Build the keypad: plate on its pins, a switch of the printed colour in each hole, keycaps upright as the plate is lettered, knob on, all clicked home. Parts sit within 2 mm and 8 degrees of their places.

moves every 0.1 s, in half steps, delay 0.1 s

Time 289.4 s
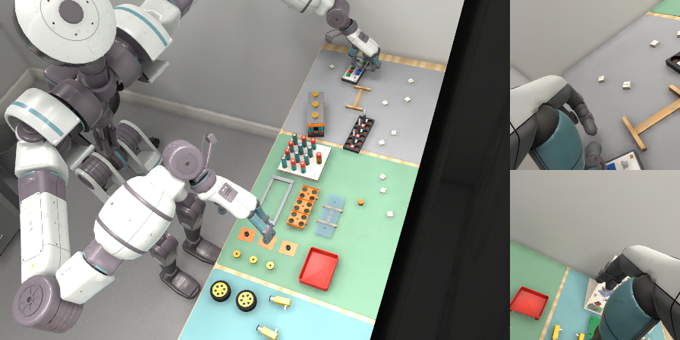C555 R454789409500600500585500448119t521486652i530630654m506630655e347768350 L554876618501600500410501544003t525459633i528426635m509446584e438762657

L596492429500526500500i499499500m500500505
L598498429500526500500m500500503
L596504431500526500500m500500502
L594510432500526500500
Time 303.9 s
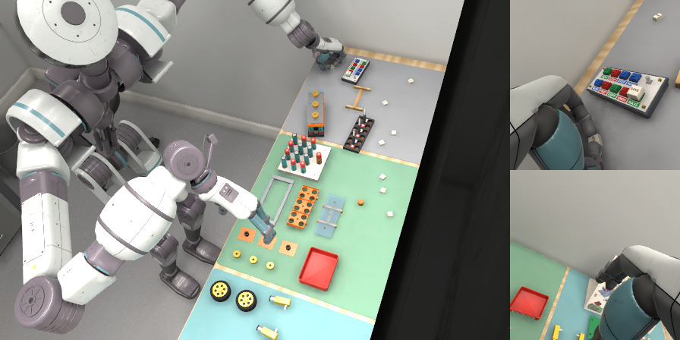C555 R454789408499600500585500448119t521486652i530630654m506630655e347769350 L523890639500600500413500450001t524458633i527426636m509446586e421760666

L500498500m500500496
L500484500
L502468498500498500500e481500508
L507450494500488500500m500499498
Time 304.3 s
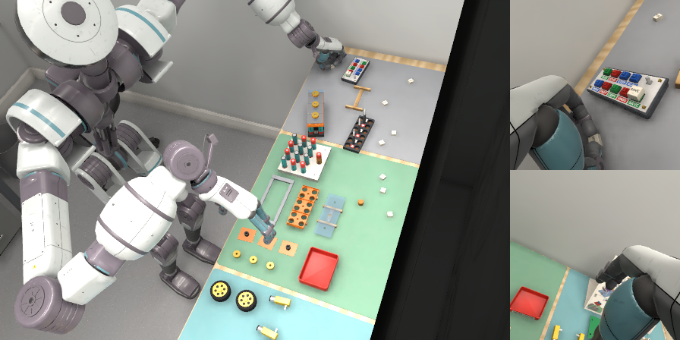C555 R454789408499600500585500448119t521486652i530630654m506630655e347769350 L523889638500600500413500451001t524458633i527426636m509446581e421760666

L518440486500474500500
L536444474500460500500
L557456458500452500500m500498499
L569476449500448502500
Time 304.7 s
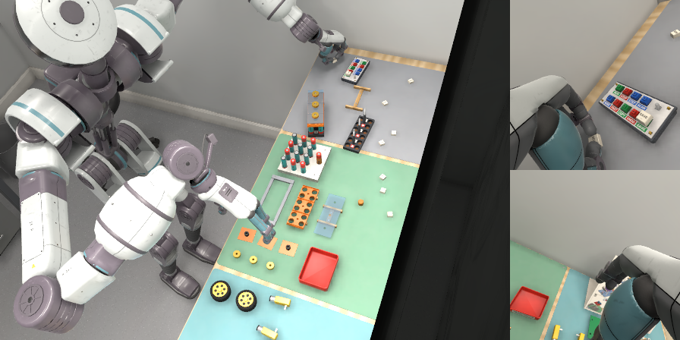C555 R454789409500600500585500448119t521486652i530630654m506630655e347768350 L527878636501600500423500437002t524458633i527426636m509446579e420760667

L573494446500446502500
L569510449502452502500
L558522455502460502500
L539528470502474500500
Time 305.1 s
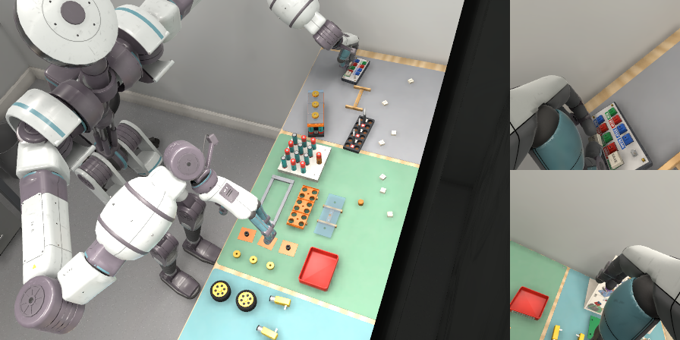C555 R454790408499600500585500448119t521486652i530630654m506630655e347768350 L541875626500600499450499413002t524458633i527426636m509444578e440764656

L521528483
L507518496
L500506500500500500500
L498500500
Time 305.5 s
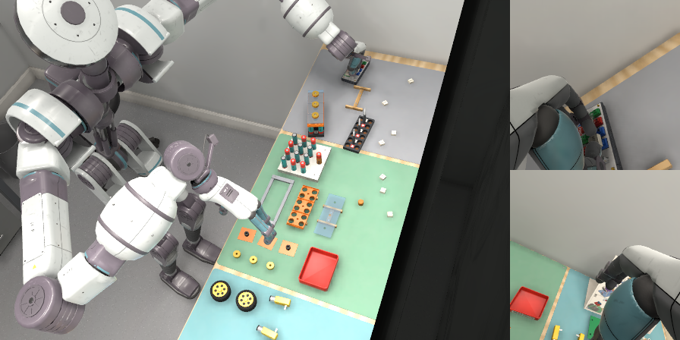C555 R454790408499600500585500448119t521486652i530630654m506630655e347768350 L546880622500600500461500408002t524458633i527426636m509444578e449767649

hold
L502502500
L506502501500498500500
L508504500500496500500
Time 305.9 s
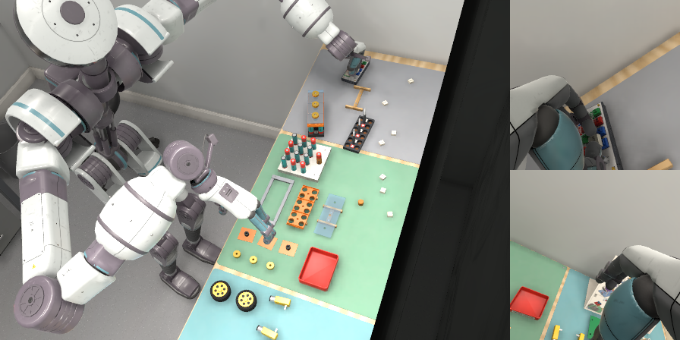C555 R454789408499600500585500448119t521486652i530630654m506630655e347768350 L546881622500600500461500408002t524458633i527426636m509444578e449767649

L506506501
L502508502
L500508500
L500508500
